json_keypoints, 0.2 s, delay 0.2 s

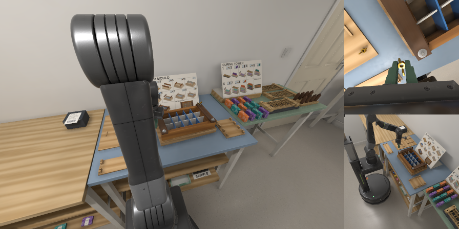R 440 -59 999, 0 1 -100, -43 -90 -1, 14. Base. Camera -86 -23 1490, 76 -20 -62, -26 -97 0
{"arm": {"points": [439.3, -59.8, 1118.6, 447.0, -43.3, 998.7, 432.4, -74.5, 998.5]}, "base": [0.0, 0.0, 0.000]}

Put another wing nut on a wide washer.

{"arm": {"points": [427.5, -113.6, 1108.1, 429.7, -103.9, 988.1, 424.9, -123.8, 988.1]}, "base": [0.1, 0.1, 0.000]}
